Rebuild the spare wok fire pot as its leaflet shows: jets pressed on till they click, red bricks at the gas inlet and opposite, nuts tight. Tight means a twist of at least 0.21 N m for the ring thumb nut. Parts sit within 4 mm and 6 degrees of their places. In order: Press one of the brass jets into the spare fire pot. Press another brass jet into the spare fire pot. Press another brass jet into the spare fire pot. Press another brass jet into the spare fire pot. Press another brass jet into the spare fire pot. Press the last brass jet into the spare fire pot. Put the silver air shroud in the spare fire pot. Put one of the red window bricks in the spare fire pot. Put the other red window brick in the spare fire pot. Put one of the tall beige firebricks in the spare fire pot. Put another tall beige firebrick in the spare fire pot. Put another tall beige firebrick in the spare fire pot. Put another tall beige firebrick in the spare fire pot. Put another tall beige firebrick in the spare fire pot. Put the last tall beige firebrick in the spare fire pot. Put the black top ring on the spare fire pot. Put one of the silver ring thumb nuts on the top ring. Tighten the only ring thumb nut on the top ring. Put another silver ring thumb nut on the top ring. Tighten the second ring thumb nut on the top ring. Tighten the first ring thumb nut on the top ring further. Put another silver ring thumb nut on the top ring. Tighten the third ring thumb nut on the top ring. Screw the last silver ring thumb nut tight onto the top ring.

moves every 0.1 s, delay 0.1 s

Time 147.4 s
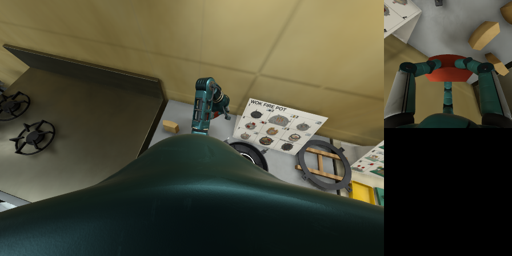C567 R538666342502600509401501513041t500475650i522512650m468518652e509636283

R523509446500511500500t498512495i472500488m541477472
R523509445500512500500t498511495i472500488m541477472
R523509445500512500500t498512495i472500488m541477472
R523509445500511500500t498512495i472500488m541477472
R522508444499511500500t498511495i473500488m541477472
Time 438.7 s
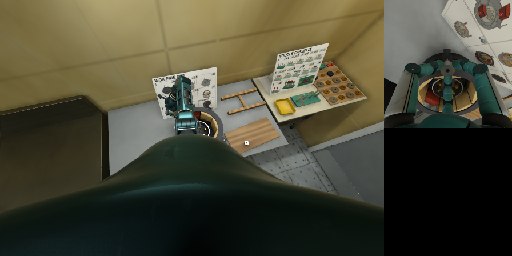C567 R478689358499600502585500552021t500480651i516509651m484509651e499624301

R500509499i471476476m527478480
R500512499499500500500i471476475m527478479
R500510500i471476475m527478479
R500507501i471476475m527478479
R500503501501503500500i471476475m526478479
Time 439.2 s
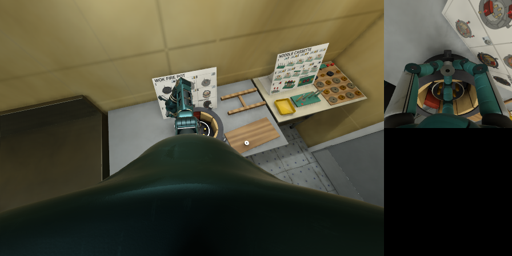C567 R478693358499600501585500552021t500480651i516509651m484509651e499623303

R500502500501509500500i471476475m527478479
R500502500500528500500i471476475m526478479
R500502500500547500500i471476475m526478479
R500502500500557500500i471476476m526478480
R500502500500559500500i472476476m526478480
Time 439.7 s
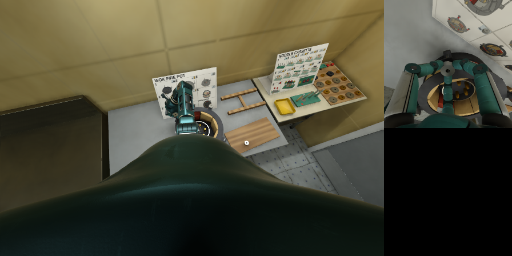C567 R478694358500600501596500528021t500480651i516509651m484509651e500629296

R500502500500560500500i472476476m526478480
R500502500501560500500i472476476m526478480
R500502500501558500500i472476476m526478480
R500502500501554500500i472476476m526478480
R500502500501537500500i472476476m526478480
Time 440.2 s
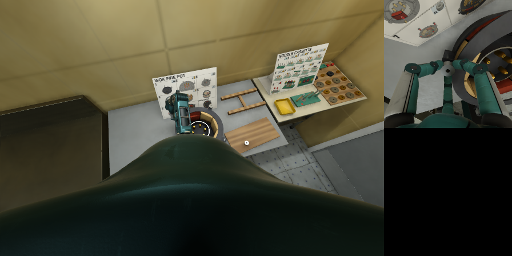C567 R478694358501600500565499424021t500481651i516509651m484509651e499638280

R500502500501517499500i472476476m526478480
Ri472475476m526478480
Ri472475476m526478480
R500502501500500500500i472475476m526478480
Ri472475476m526478480
